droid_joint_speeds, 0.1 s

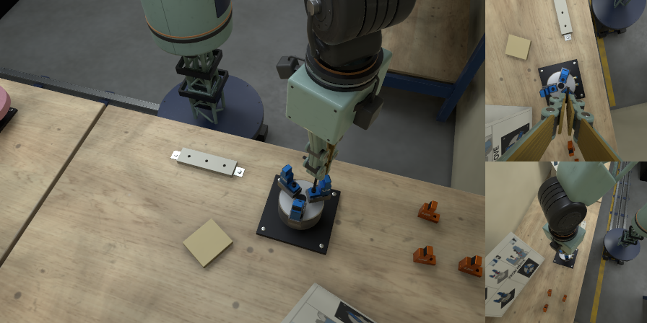R joints 50 43 95 0 43 152, 564 -627 193, -1 0 -100, 36 93 0, 4. Torso joints 220. Camera 582 -992 778, -22 48 -85, 95 32 -6

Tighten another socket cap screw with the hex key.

[-0.01, -0.02, 0.04, -0.02, -0.04, 0.82, 1.00, 0.000]
